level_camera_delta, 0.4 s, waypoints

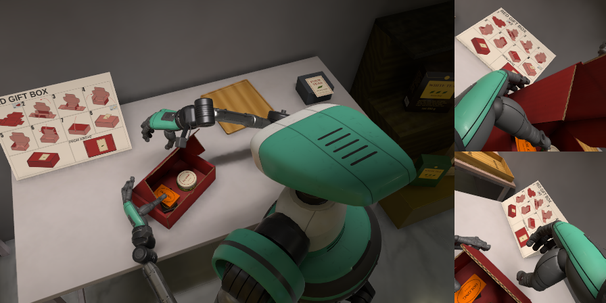R -197 894 743, -24 97 8, -91 -25 33, 48, tips 15 15 124, 21 78 125, 4 78 125, -13 79 122, -27 81 109. L -246 1064 685, 38 6 92, 90 22 -38, 96, tips 15 12 123, 21 -106 124, 4 -106 126, -13 -107 121, -24 -101 104. Base. Camera 1174, 1 78 62, 100 -1 0

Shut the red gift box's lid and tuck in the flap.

R478495465499516495501t500500500i500500500m500500500r500500500l499501500 L492517507490490477500t500500501i500499500m500500500r500500500l496496498 B500500500
